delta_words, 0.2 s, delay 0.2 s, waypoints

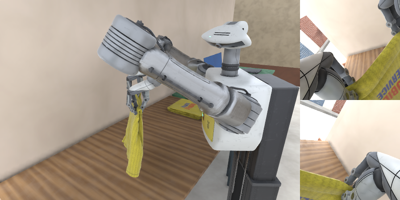R -91 341 954, -9 100 2, -99 -9 11, 3, tips 16 34 135, 26 54 136, 2 53 136, -11 49 130. L -63 343 766, -8 100 2, 99 9 -10, 4, tips 16 -34 135, 25 -54 136, 6 -56 136, -11 -53 132. Base. Camera 741, -1 36 93, 100 2 0

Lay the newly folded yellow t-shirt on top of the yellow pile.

R left 1 down 1 tipaway 0 close 3t505539483i494480489m503489494r500498499 L left 1 tipaway 0 close 4t505462483i494521490m499510495r500505497 B476508343
